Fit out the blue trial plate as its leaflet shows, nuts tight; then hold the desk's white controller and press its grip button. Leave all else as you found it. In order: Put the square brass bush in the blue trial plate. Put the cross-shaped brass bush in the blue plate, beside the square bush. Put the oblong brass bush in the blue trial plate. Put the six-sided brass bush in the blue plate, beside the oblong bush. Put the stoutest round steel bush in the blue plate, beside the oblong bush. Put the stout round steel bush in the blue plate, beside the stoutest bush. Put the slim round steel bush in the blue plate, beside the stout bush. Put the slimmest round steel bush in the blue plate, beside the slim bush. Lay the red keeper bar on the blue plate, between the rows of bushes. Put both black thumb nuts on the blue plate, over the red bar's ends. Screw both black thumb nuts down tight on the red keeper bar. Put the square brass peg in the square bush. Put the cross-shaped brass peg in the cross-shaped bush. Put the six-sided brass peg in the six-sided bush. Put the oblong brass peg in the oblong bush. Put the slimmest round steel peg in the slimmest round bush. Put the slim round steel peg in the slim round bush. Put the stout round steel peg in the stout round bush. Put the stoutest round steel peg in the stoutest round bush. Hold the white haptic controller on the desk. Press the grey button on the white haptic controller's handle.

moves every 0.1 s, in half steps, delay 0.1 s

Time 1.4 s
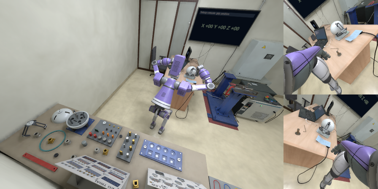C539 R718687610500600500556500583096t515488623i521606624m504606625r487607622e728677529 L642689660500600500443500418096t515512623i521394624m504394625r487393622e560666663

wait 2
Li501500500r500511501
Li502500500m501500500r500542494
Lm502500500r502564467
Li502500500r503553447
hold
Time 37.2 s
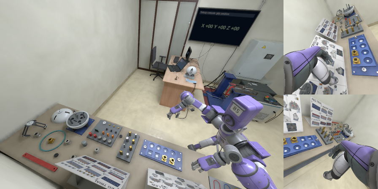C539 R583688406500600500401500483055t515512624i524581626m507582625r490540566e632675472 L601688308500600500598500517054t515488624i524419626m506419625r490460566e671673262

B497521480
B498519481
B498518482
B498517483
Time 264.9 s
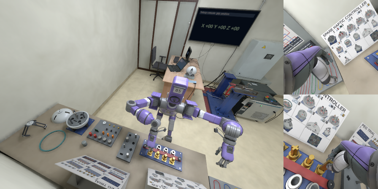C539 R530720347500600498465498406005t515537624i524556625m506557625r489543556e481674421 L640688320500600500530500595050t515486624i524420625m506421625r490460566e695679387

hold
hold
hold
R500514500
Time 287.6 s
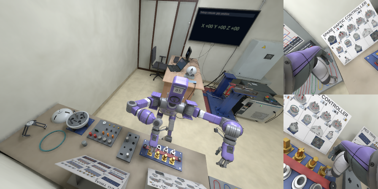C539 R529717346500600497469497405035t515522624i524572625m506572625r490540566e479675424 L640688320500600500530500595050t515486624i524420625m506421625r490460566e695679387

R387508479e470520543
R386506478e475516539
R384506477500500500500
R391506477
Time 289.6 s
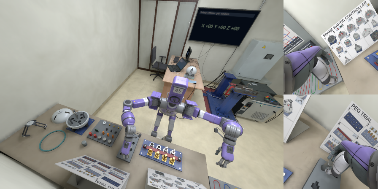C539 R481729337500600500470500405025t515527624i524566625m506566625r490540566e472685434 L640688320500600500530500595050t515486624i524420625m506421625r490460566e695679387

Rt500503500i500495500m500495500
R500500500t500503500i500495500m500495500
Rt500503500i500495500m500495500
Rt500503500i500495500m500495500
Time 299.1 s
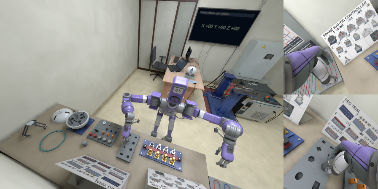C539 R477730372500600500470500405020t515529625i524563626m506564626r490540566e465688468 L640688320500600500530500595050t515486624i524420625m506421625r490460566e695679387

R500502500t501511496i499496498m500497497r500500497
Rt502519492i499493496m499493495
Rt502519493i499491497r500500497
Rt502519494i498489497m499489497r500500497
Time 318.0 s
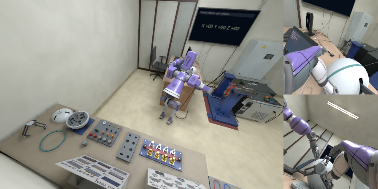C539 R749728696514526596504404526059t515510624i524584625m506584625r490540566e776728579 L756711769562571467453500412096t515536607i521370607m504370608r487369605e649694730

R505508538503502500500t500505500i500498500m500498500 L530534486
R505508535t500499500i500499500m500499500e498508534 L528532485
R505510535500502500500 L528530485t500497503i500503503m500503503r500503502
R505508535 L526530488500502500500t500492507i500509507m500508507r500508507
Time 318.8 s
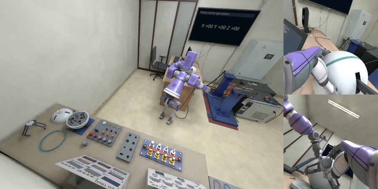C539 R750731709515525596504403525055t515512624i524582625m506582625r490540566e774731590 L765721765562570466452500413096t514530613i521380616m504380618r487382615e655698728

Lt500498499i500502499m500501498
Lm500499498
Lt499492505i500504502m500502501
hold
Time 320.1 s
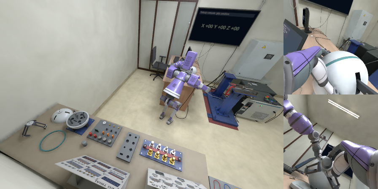C539 R751731709515526595504403525034t515521625i524571626m506569625r490540566e774731590 L765721765562571467452501412096t515528614i521380616m504380617r487384616e655698728

Rt500502499i499496499m500500499
Rt501507498i499493499m500499499r500500499
Rt501514497i499490498m500497498r500500497
Rt501515497m500495498
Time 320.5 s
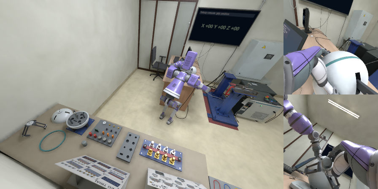C539 R751731709515525595504403525031t515522624i524571626m506566624r490540565e774731590 L765721765562571467452501412096t515528614i521380616m504380617r487384616e655698728

Rt502515497i499490498m500495499r500500497
Ri499490498r500500497 Lt497499500m501503501r501503501
Rt502510498i499492498m500498499
Rm500498499r500500497
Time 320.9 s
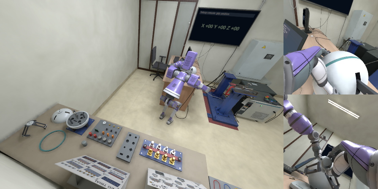C539 R751731709516525595504403525030t514523624i524570626m506565624r490540561e774731590 L765721765563571467452501412096t515528614i521380616m504380617r487385616e655698728

Rr500501497
hold
Rr500501497
hold
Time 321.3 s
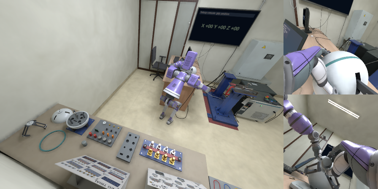C539 R751731709515525595504403525030t515523624i524570626m506565624r490542558e774731590 L765721765562571467452501412096t515528614i521380616m504380617r488385616e655698728

hold
Rt501505499i499496499m500499500 L505508497500504500500t499500500i500502501m500502501r500501501
R500502500500500503500t500501500i500500501m500499500r500500501 Lt501500500i500500501m500500501r500500501
Rt500499500i500501500m500501500 Lt500501499i500499499m500499499r500499499
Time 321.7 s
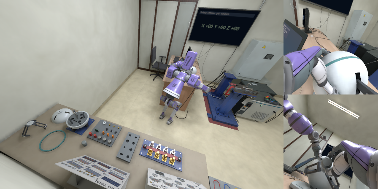C539 R751731709515525595505403525031t514522624i524571626m506565624r490542556e774731590 L765722765562571467452501412096t515528614i521380616m504380617r487384617e655698728

Rt500498500i500501500m500502500 Lt499502499i500498499m500498499r500498498
R502500501t500498500i500502499m500503500 Lt499503498i500498497m500498497r500498498
Rt500497500i500502500m500504500 L504504495500502500500t500502498i500497497m500497497r500497498
Rt501492500i500508499m500511500r500499503 L503504497t500506494i500491491m500491492r500489491
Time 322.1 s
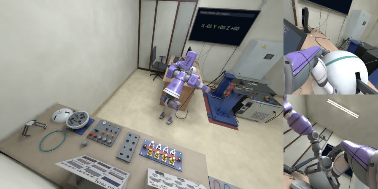C539 R751731709515525596505403525036t514520624i525574626m506568624r490542557e774731590 L765722764562571466451501413096t515532611i521377613m504377615r487381614e656698728

R500500497t501488500i499512500m500515501r500499505 L500500500t501505494m500492493r501491492e499492502
R498496480t501491500i499509500m500513501r500499506 L489488507t501504494i500495495m500495495r500492493
R495490462m500508501r500499505 L477472515t501502496r500495496
R494486448m500503500r500500504 L465460520t500501499
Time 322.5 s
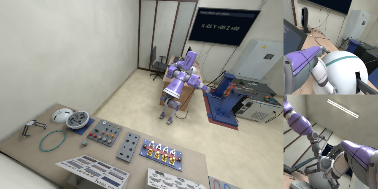C539 R750730704515526595505403525060t515509624i524584626m506583625r490540564e774731586 L763719766562571466451501413096t515537605i521370606m504370608r487370605e654697729

R490482443500500497500e508480452 L459454521t500500501
R490474443e510474451 L458452522
R491464448e510472454 L460452524
R493450455e509468458 L460454524499498502500
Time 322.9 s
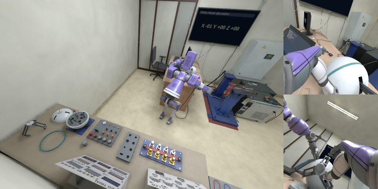C539 R748725693516526595504403525060t515509624i524584626m506584625r490541566e776726576 L755710770562571466451501413096t515537606i521370606m504370608r487369604e649693730

R494438464e510464466 L461452522
R496442473 L463446519
R498456483 L468442517
R499476492 L474430515
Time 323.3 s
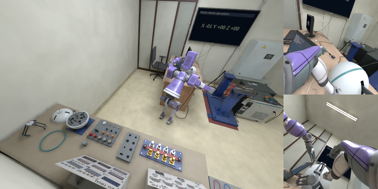C539 R747714687516526595504403525060t515509624i524584626m506584625r490541566e778720571 L748700774562571466452500412096t515537606i521370606m504370608r487369604e645688730

L480422512
L486432507
L491452505
L495478503
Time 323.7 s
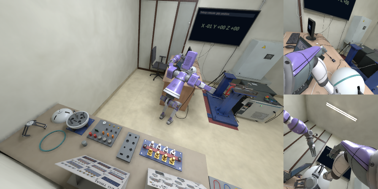C539 R747713687516526595504403525060t515509624i524584626m506584625r490541566e778719571 L744686776562571466452500413096t515537606i521370606m504370608r487369604e647682729

hold
L500498500
hold
hold
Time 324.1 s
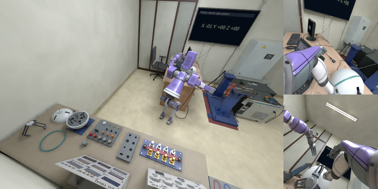C539 R747713687516526595504403525060t515509624i524584626m506584625r490541566e778719571 L744685776562571466452500413096t515537606i521370606m504370608r487369604e648682729

hold
hold
hold
hold
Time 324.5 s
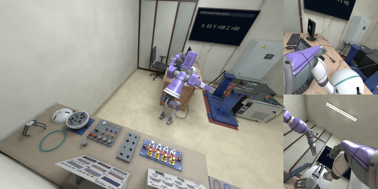C539 R747713687516526595504403525060t515509624i524584626m506584625r490541566e778719571 L744685776562571466452500413096t515537606i521370606m504370608r487369604e648682729

hold
hold
hold
hold
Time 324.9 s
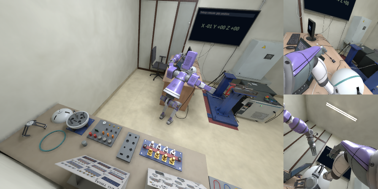C539 R747713687516526595504403525060t515509624i524584626m506584625r490541566e778719571 L744685776562571466452500413096t515537606i521370606m504370608r487369604e648682729

done
